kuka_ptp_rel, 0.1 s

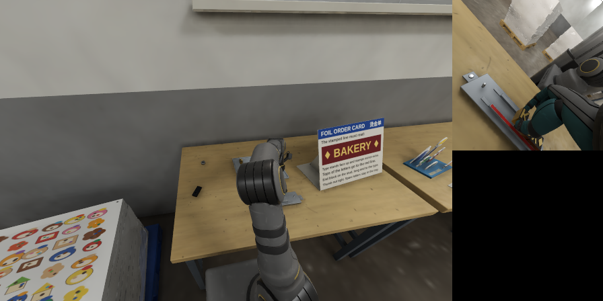R joints -23 31 -53 99 10 88 146, 374 -144 66, 15 0 -99, -99 0 -15, 10, tips 13 24 104, 13 56 105, 5 37 53. Torso joints 462. Base. Camera 24 143 626, 76 -14 -63, -18 -98 0

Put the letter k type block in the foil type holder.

PTP_REL {A1 0.51, A2 0.60, A3 0.24, A4 -0.22, A5 0.41, A6 0.14, A7 -0.02}
GRIP(0.0)
